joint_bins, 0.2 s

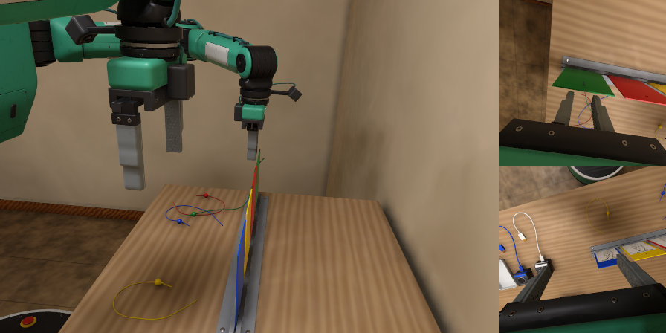R joints 103 44 -89 98 101 -98 55, 594 -223 296, 0 0 -100, 0 100 0, 110. L joints 90 39 -92 90 90 -88 -125, 647 212 154, 0 0 -100, 8 -100 0, 30. Torso joints 620. Camera 769 -623 465, -14 91 -38, 99 17 4

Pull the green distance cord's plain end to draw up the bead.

128 128 128 128 128 128 128 255 131 126 130 124 130 124 125 69 128
